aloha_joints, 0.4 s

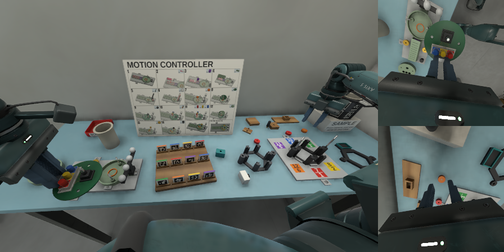R joints 94 83 -92 57 -91 93 -130, 363 -685 58, -1 0 -100, -97 -23 1, 33. L joints 101 54 -76 128 110 -104 -18, 325 188 162, 0 0 -100, -100 10 0, 14. Torso joints 256. Base. Head -19 40. Camera 110 -27 413, 72 -25 -64, -32 -95 0
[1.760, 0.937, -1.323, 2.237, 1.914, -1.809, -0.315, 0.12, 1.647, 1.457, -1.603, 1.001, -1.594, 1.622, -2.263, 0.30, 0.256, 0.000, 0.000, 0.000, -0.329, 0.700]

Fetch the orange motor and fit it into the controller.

[1.760, 0.937, -1.322, 2.237, 1.915, -1.809, -0.315, 0.07, 1.560, 1.469, -1.635, 1.021, -1.539, 1.517, -2.254, 0.30, 0.256, 0.000, 0.000, 0.000, -0.328, 0.700]
